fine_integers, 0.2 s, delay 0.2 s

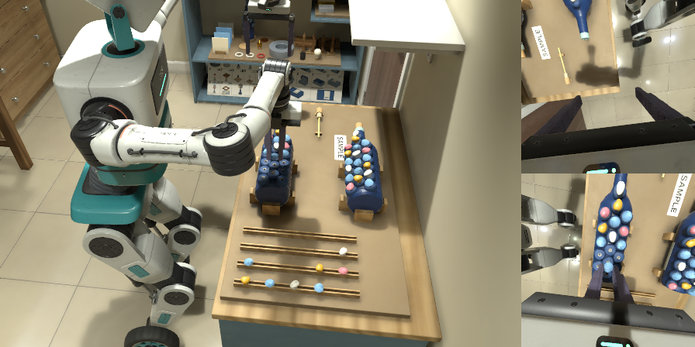R 436 -62 180, 0 0 -100, 99 -12 0, 21. L 431 383 254, 0 0 -100, -99 12 0, 128. Base. Camera 385 -976 988, 1 72 -69, 100 -1 0
43646,-6216,17964,23467,20824,-35,2069,43101,38299,25365,-20813,23512,36,12800,0,0,0

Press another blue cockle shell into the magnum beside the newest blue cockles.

43859,-4088,17112,23473,20846,89,0,43076,38290,25333,-20819,23517,24,12800,16,-4,-4
